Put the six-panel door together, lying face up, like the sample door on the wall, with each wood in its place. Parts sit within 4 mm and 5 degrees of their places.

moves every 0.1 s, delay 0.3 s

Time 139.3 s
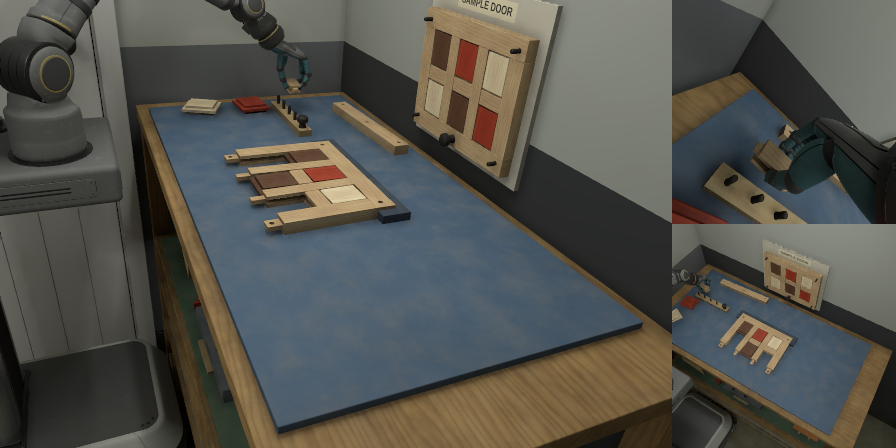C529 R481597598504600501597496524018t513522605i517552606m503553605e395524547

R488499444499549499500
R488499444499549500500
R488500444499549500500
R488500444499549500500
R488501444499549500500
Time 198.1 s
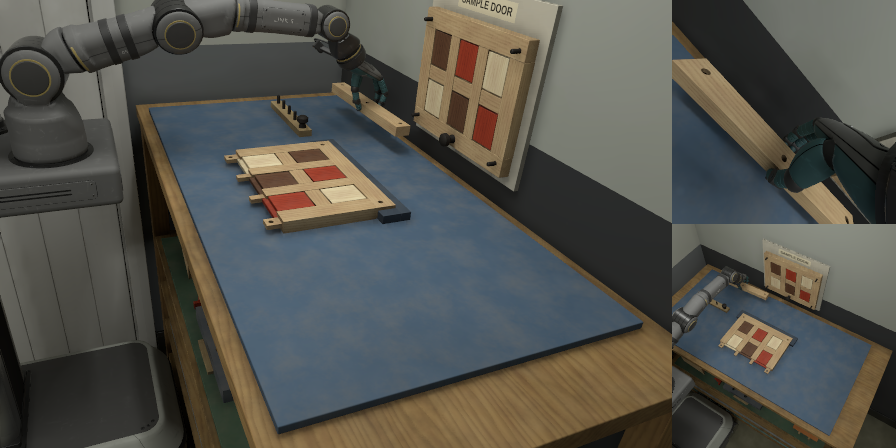C529 R525599572500600500589500545030t513524604i518566605m503567605e431549525

R467499422500501500500
R463500421500501500500e464462451
R460500422500502500500e461467454
R457500424
R454500427500501500500
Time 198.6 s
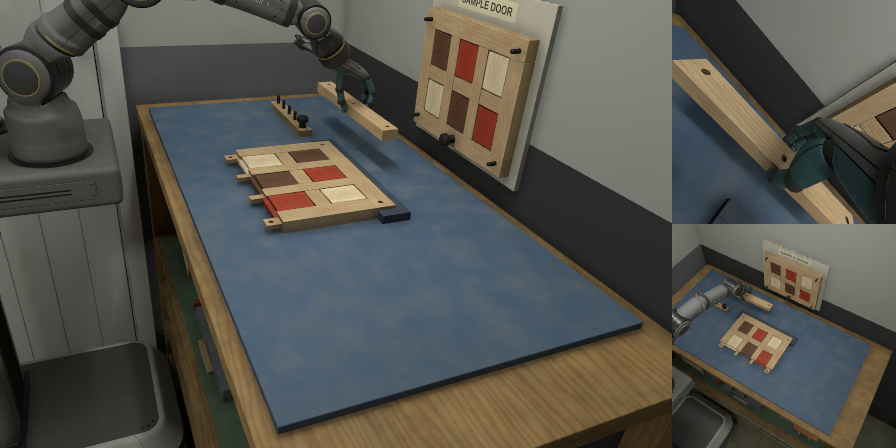C529 R515593546501600501590499544030t513524604i518566605m504567605e421527507

R451500429500501500500
R448500431
R446500433500501500500
R444500435
R442500436500501500500
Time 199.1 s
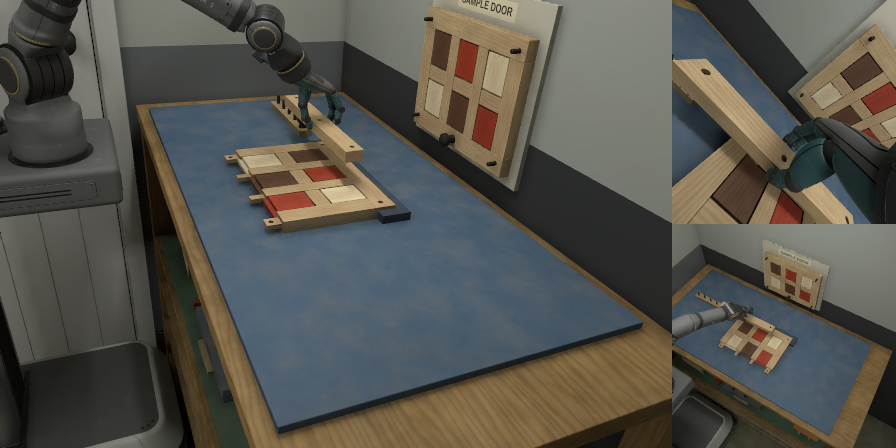C529 R497593517502600501591497542030t513524604i518566605m504567605e403515491

R440500438
R443504443e466490518
R450511451501501500500
R463519463
R478525477
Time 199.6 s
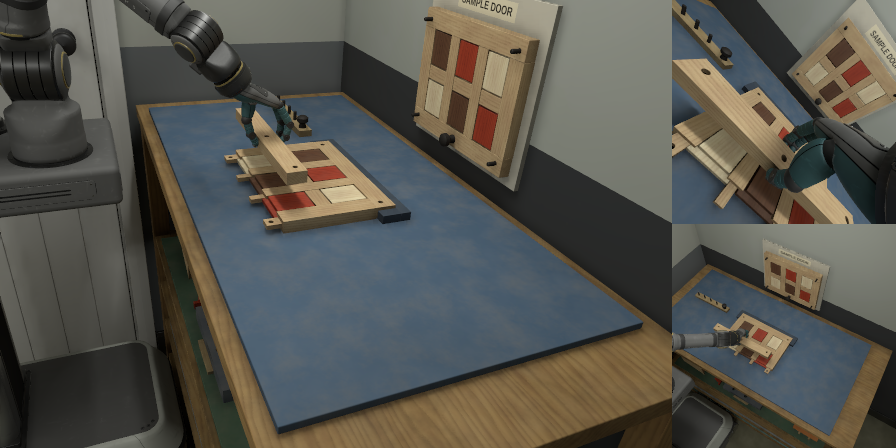C529 R477593494503600501591497541030t513524604i518566605m504567605e383508489

R491529490
R499531497
R502530501
R503527502
R503521502
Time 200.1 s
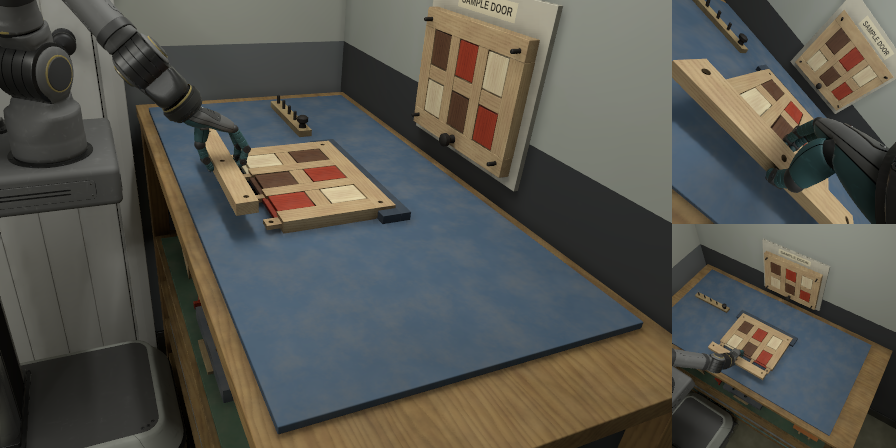C529 R459600477503600502592496540030t513524604i518566605m504567605e376508486

hold
hold
hold
hold
R503499501
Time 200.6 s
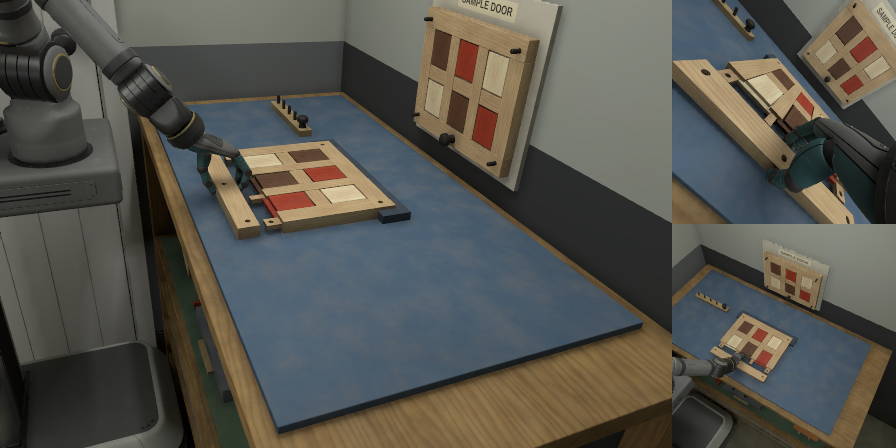C529 R460610478503600502592497540030t513524604i518566605m504567605e378513475

R505499502
R507499502
R507500502
R505500502
hold
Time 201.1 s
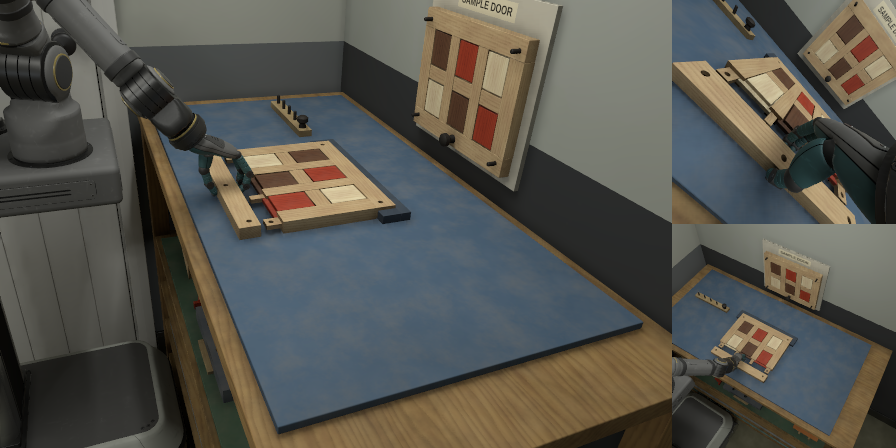C529 R461611478503600502592497540030t513524604i518566605m504567605e379513475

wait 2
Rt501510497i500493499m500497499
Rt500503499i500498500m500499500
R501499500t500499500i500501500m500501500
R501498500t500499500i500501500m500502500
R500498500500500499500t500498500i500502500m500503500
R500499500503500494500t500498500i500502500m500503500
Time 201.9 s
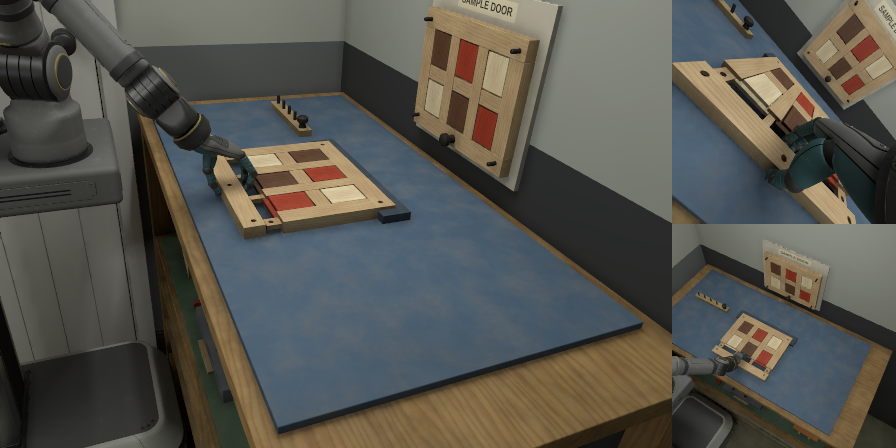C529 R462611478503600502592497540031t513523604i518566605m504567605e380513475

R499499500506500487500t500493500i500505500m500505500
R499498499509500482500t500490500
R499495499510500479500i500502500m500501500
R499494499510500478500t500494500i500498500m500498500
R499494499510500479500i500496500m500496500
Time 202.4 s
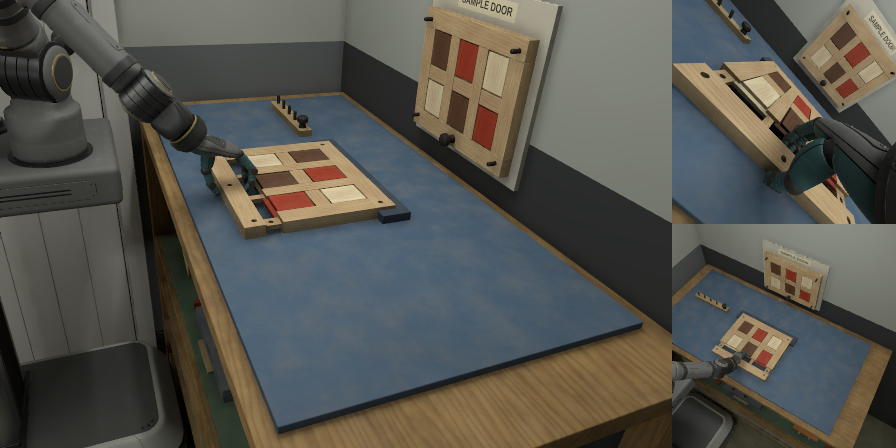C529 R462611479511599505591488540041t513518604i518571605m503572605e377515471

R501495500507500484500
R504497502
R506499503
R507500504
R507500503
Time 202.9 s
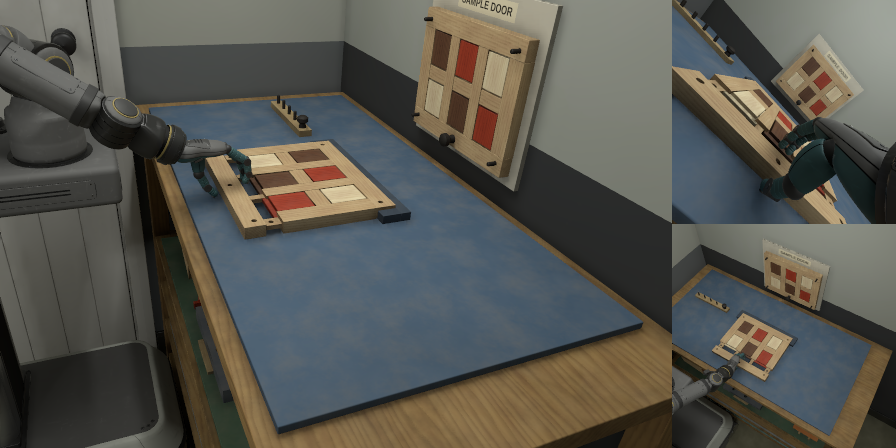C529 R463608479537592516584460537046t513511604i518569605m503569605e359535452

R507500504
R507500504
R507500504
R507500503
R507500503
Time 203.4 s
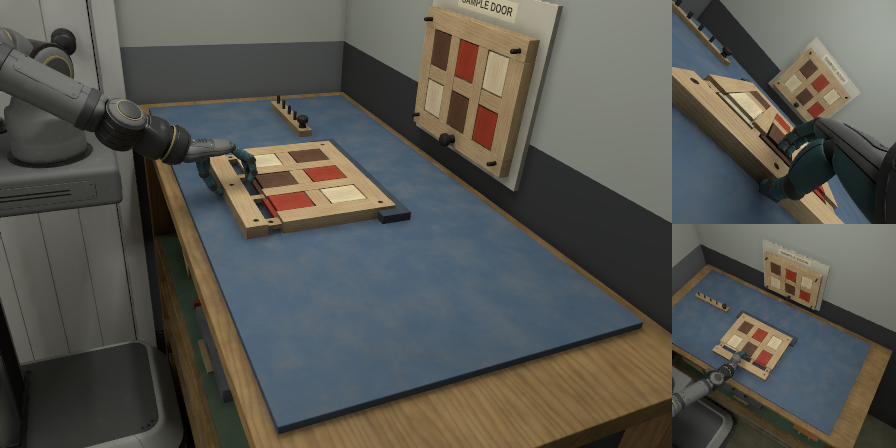C529 R465608480538591517583458537046t513510604i518568605m503569605e359538450

R507500503
R507500504
R507500504
R507500504
R507500504t501502500
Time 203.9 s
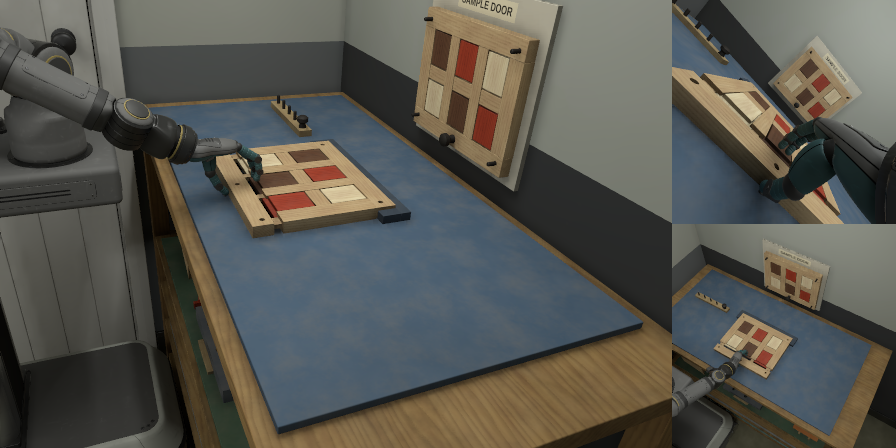C529 R467608481538591517583458537047t513510604i518568605m503569605e361539449

R507500504
R507500504
R506500504
R505500503
hold
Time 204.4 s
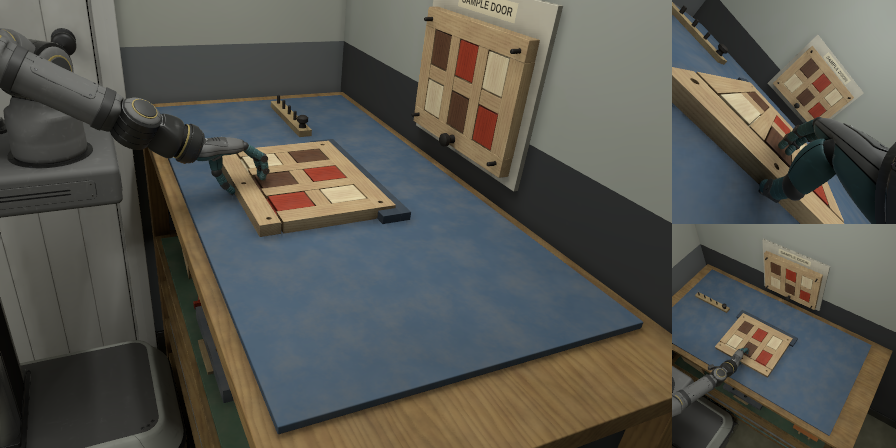C529 R470608482538591517583458537046t513510604i518568605m503569605e364540448

hold
Rt500504500
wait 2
R496492498t500502500m500499500
R492482497t500506500i500497500
R495468501500497500500t501512499i500493499m500497500
R502460512499494502500t501517497i500489498m500494499
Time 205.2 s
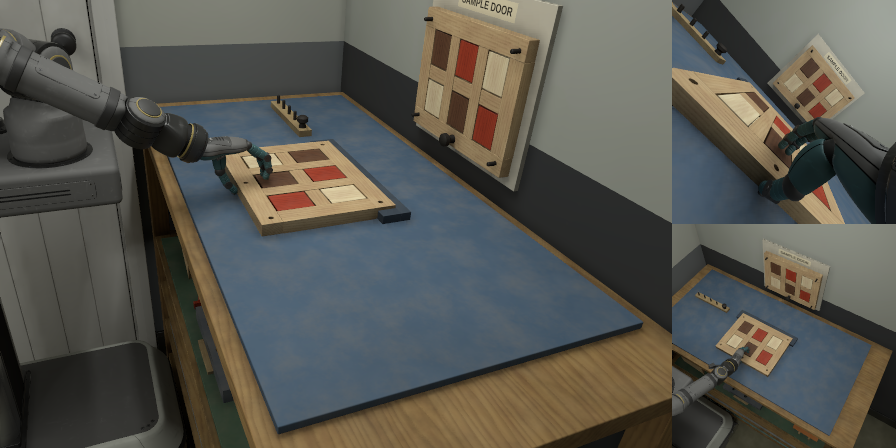C529 R471608483538591517583458537048t513508604i518568605m503569605e365540448

R514467534497486505500t501516497i500489498m500493499
R524480555495479508500t499496501i500502501m500500501
R530493570494473509500t499490502i500507502m500501501
R531499577492470509500m500502501
R529501580491469509500i500503500
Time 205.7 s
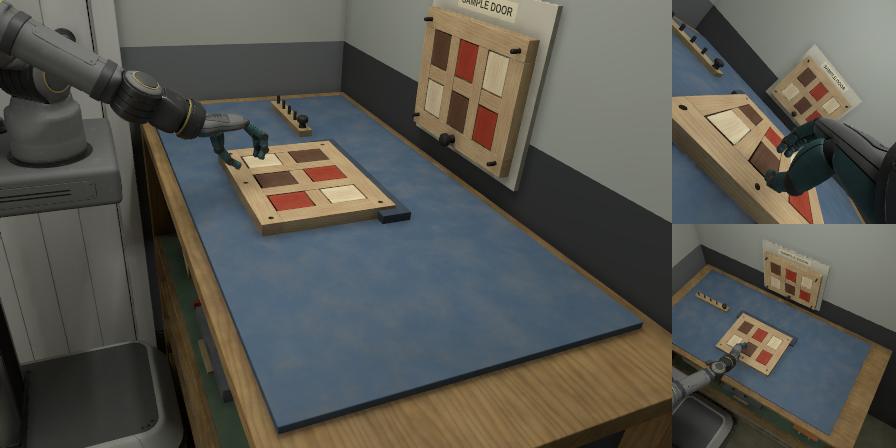C529 R471597485536592518582460542024t514524602i518558604m504563604e366528457

R526502582490469508500
R521502584490469507500
R517502586489470506500t500499500
R512502587489470505500
R509502586488471504500
